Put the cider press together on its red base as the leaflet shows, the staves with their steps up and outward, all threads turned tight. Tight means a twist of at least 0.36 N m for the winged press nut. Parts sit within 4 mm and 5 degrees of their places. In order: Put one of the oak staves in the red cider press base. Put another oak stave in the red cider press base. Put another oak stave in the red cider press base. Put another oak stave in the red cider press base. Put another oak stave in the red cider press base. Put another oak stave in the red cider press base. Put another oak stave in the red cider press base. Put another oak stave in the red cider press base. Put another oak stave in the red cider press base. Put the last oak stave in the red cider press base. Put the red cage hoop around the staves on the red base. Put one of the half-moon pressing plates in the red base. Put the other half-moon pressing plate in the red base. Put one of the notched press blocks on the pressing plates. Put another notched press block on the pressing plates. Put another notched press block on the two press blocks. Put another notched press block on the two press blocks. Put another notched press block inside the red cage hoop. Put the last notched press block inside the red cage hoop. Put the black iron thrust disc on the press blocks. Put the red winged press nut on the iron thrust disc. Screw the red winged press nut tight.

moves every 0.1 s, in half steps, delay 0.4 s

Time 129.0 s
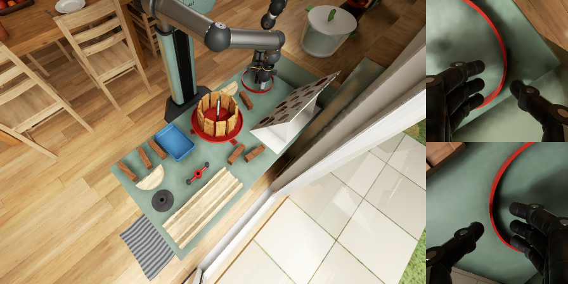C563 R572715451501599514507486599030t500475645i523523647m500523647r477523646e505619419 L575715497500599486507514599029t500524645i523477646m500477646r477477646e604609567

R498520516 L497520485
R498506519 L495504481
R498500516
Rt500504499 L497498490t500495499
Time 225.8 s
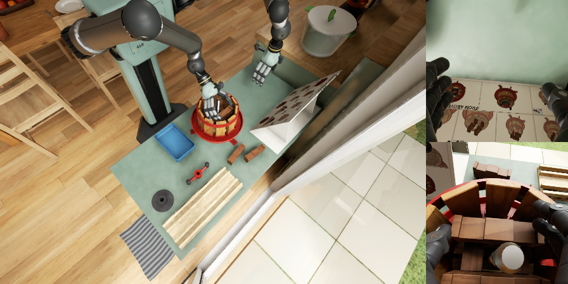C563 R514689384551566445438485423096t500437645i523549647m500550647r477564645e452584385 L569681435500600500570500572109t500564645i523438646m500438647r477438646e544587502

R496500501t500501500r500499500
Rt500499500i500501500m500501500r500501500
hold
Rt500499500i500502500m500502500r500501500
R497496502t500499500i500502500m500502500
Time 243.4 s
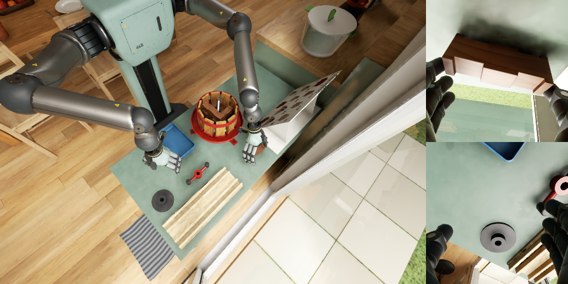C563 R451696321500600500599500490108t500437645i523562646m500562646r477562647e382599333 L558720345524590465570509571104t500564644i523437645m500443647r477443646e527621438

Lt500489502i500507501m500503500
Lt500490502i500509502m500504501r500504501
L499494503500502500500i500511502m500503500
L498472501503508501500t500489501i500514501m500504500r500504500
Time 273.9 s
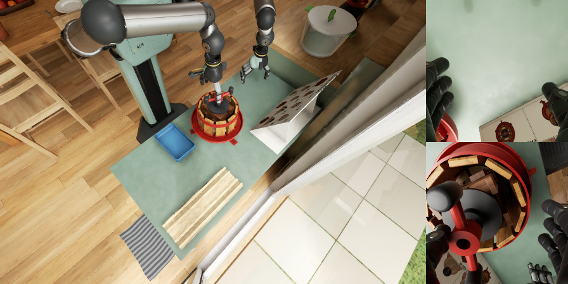C563 R501667397499600501459499591116t500432645i523561647m500566647r477561647e434575368 L559696446500600500600500507109t500564645i523438646m500438647r477438647e546597514

R506500565t500505502e530500535
R531500556e539502546
R553500542t500507503e543506548
R561500513t500503501
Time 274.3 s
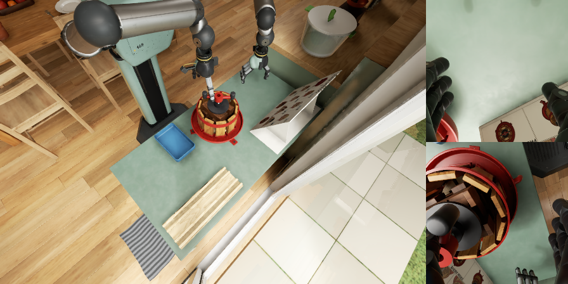C563 R493667405499600501459499591126t500420643i523573647m500574647r477573647e432575365 L559696446500600500600500507109t500564645i523438646m500438647r477438647e546597514

R561500484
R547500458
R527500442
R499500436t500497499
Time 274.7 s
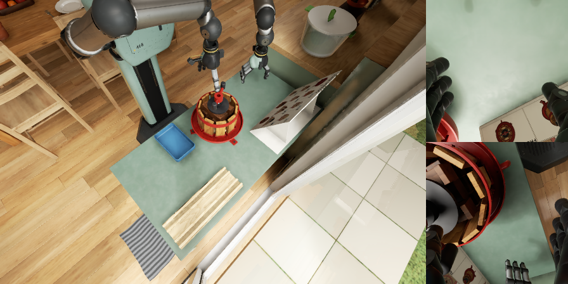C563 R501667415499600501459499591126t500425645i523574647m500574647r477574647e439575374 L559696446500600500600500507109t500564645i523438646m500438647r477438647e546597514

R475500440t500496499
R453500454t500495498
R438498474
R432498501t500496498e462490467
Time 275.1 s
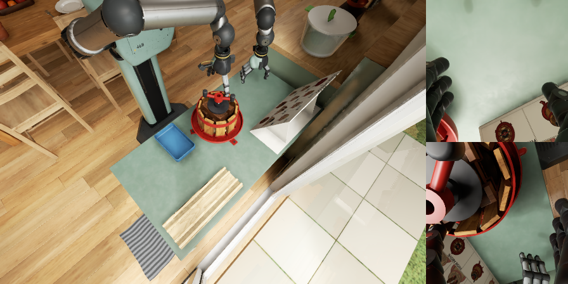C563 R511668406499600501459498591126t500428646i523574647m500574647r477574647e443577378 L559696446500600500600500507109t500564645i523438646m500438647r477438647e546597514

R436500527e474490481
R457500552
R479500564
R506500565t500503502
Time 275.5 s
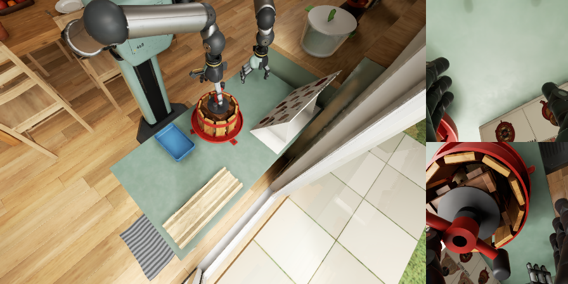C563 R501668398499600501458498591126t500424644i523574647m500574647r477574647e435576368 L559696446500600500600500507109t500564645i523438646m500438647r477438647e546597514

R533500558t500505503
R552500540t500506503
R562500515t500506503
R560500482t500504502
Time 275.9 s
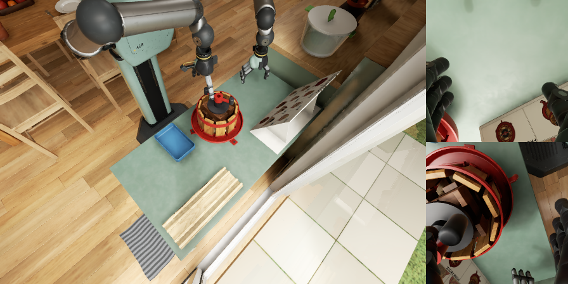C563 R493668409499600501459499591126t500419642i523574647m500574647r477574647e433574367 L559696446500600500600500507109t500564645i523438646m500438647r477438647e546597514

R548500460
R525500443
R502500434t500498499
R475498440t500496498e471492466
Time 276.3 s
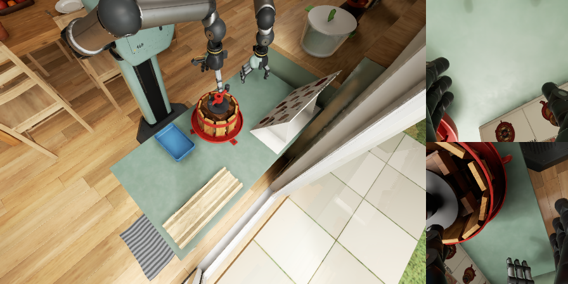C563 R505668415498600501459498591126t500426646i523574647m500574647r477574647e442576377 L559696446500600500600500507109t500564645i523438646m500438647r477438647e546597514

R457498452t500495497
R465498472t500494497
Rt500495497
Rt500498499
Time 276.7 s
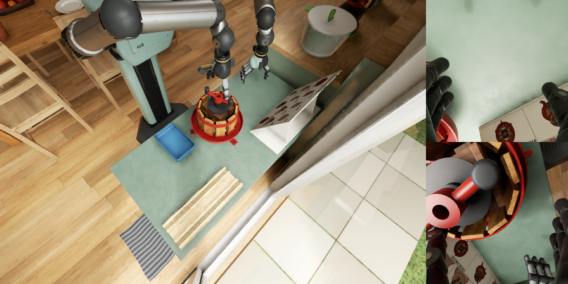C563 R510669403499600502459498591126t500429647i523574647m500574647r477574647e442577376 L559696446500600500600500507109t500564645i523438646m500438647r477438647e546597514

hold
hold
Rt500501501
R494498499
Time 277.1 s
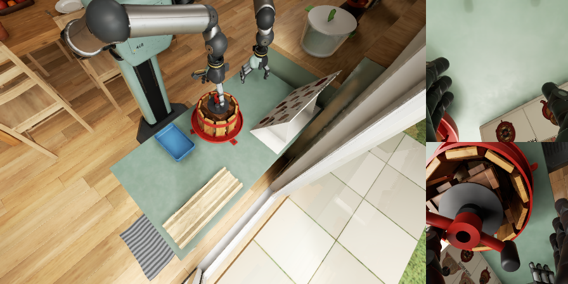C563 R504669398499600501459498591126t500424644i523574647m500574647r477574647e437576370 L559696446500600500600500507109t500564645i523438646m500438647r477438647e546597514

R494498499
hold
hold
R468498502
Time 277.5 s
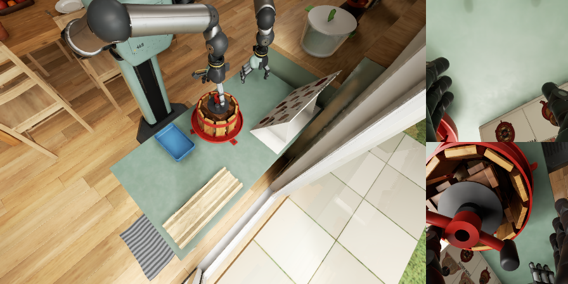C563 R505669398499600501459498591126t500424645i523574647m500574647r477574647e437576370 L559696446500600500600500507109t500564645i523438646m500438647r477438647e546597514

R439496506500502500500
R434498524t500501500
R450498544
R477500560
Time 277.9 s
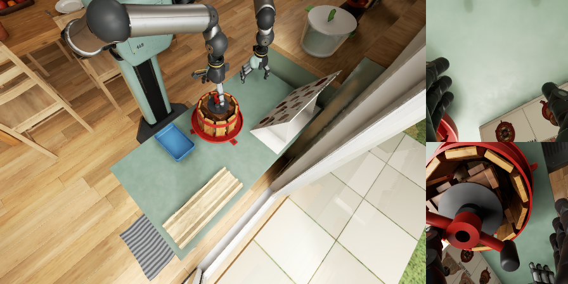C563 R504669398499600501459498591126t500424645i523574647m500574647r477574647e437576370 L559696446500600500600500507109t500564645i523438646m500438647r477438647e546597514

R502500565t500503501
R528500558e539502542
R546500542t500505502e540502548
R556500516
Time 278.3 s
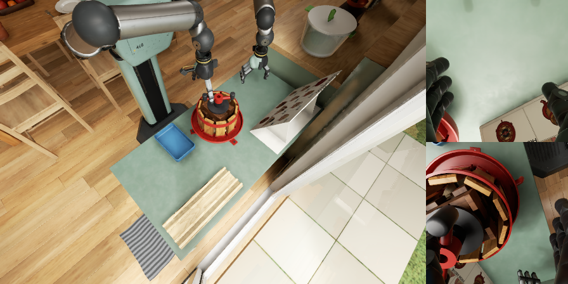C563 R492668404499600501459499591126t500422644i523574647m500574647r477574647e431574365 L559696445500600500600500507109t500564645i523438646m500438647r477438647e546597514

R557500492t500503502
R549500466t500501501
R536500448
R510500439t500498499
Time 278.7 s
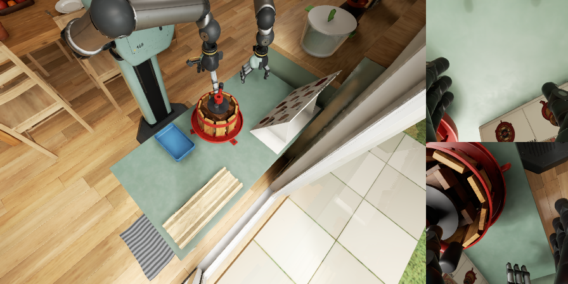C563 R500669415499600501460499592126t500425645i523574647m500574647r477574647e439575374 L559696446500600500600500507109t500564645i523438646m500438647r477438647e546597514

R486500438t500496498
R461500447t500495498
R444500465t500494498
R435500488t500494498e459490462
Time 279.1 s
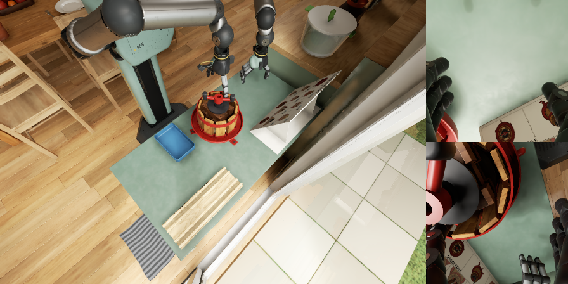C563 R510669407499600501460498591126t500429647i523574647m500574647r477574647e443577378 L559696446500600500600500507109t500564645i523438646m500438647r477438647e546597514

R435500514t500496498e466490474
R447500539t500499499e483494489
R464500554t500501500
R490500561t500503501
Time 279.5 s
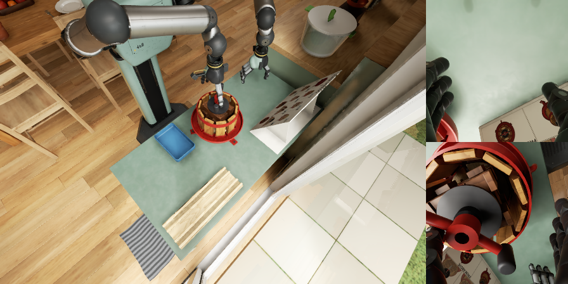C563 R502669397499600501459498591126t500424645i523574647m500574647r477574647e436576369 L559696446500600500600500507109t500564645i523438646m500438647r477438647e546597514

R514500562t500504502
R537500550t500506502
R552500533t500507503
R559498507
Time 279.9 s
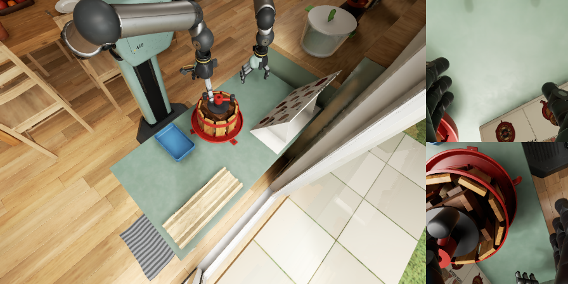C563 R493670406499600501460499591126t500419643i523574647m500574647r477574647e432574366 L559696446500600500600500507109t500564645i523438646m500438647r477438647e546597514

R556498480t500504502
R543500456
R524500441t500499500
R499500436t500497499e486498478
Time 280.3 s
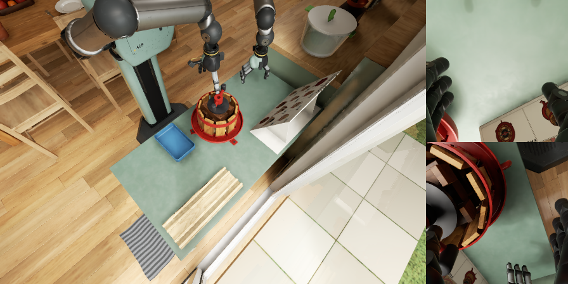C563 R501670415498600501460498592126t500425645i523574647m500574647r477574647e440575375 L559696446500600500600500507109t500564645i523438646m500438647r477438647e546597514

R475500440t500495498e471492466
R452500455t500495498
R438500474t500494498
R433498500t500495498
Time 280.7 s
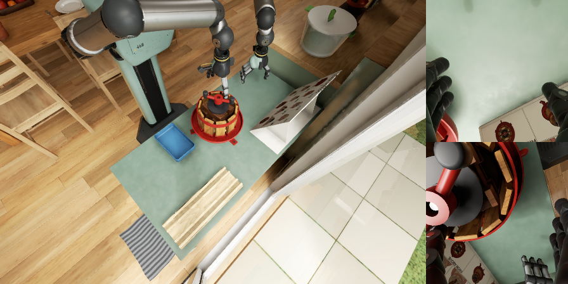C563 R510670405499600501459498591126t500429647i523574647m500574647r477574647e443577377 L559696446500600500600500507109t500564645i523438646m500438647r477438647e546597514

R440500525t500497498
R457500547
R477500560t500501500
R502500565t500503501
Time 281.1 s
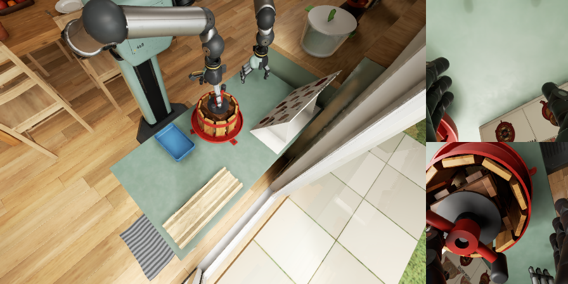C563 R500670397499600501459498591126t500423645i523574647m500574647r477574647e435575368 L559696446500600500600500507109t500564645i523438646m500438647r477438647e546597514

R525500560t500505502e536500541
R544500543t500506503
R558500520t500506503
R561500491t500505503
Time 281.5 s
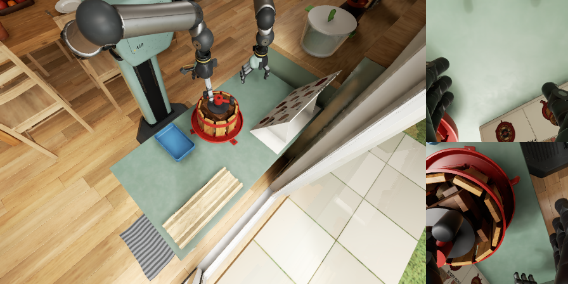C563 R493671407499600501460499591126t500419642i523574647m500574647r477574647e433575366 L559696446500600500600500507109t500564645i523438646m500438647r477438647e546597514

R552500466
R533498448
R513498444t500498499
R503500460t500496498
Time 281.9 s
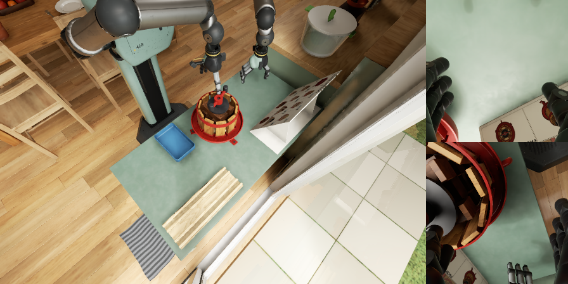C563 R503671415498600501460498592126t500425645i523574647m500574647r477574647e441575376 L559696446500600500600500507109t500564645i523438646m500438647r477438647e546597514

R497500485t500495498
Rt500496498
Rt500495498
Rt500495498
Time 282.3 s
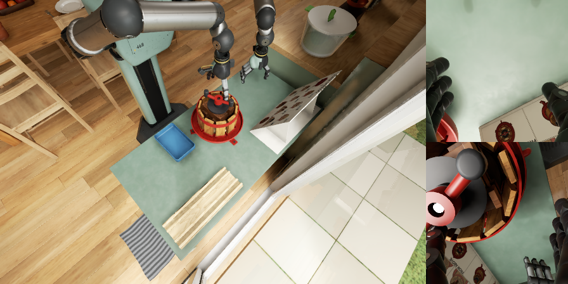C563 R510671404499600502459498591126t500428647i523574647m500574647r477574647e442577376 L559696446500600500600500507109t500564645i523438646m500438647r477438647e546597514

R494498494t500496498
R493498490499502498500
R492498488t500496498
R491498489
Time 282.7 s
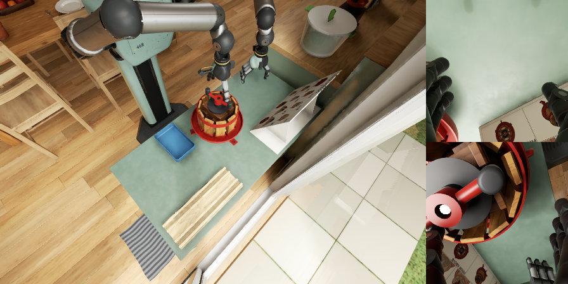C563 R510671404499600501459498591126t500426646i523574647m500574647r477574647e442577376 L559696446500600500600500507109t500564645i523438646m500438647r477438647e546597514

R490498488
R491498487t500495498
R491498487
R489498486t500494497
